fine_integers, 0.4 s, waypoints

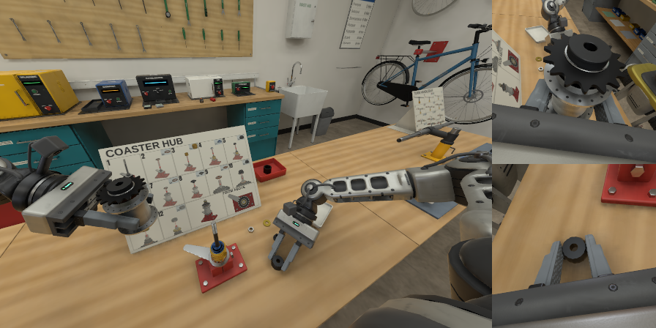R 275 -218 15, -28 71 -64, 93 36 0, 31. L 390 43 235, -37 -85 -37, -92 40 0, 48. Base. Camera 119 -40 474, 74 -38 -56, -45 -89 0
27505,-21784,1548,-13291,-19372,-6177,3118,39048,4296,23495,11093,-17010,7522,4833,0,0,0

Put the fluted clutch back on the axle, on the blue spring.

27462,-21648,3948,-13293,-19374,-6174,1728,39024,4316,23638,11092,-17007,7540,3815,-24,0,0
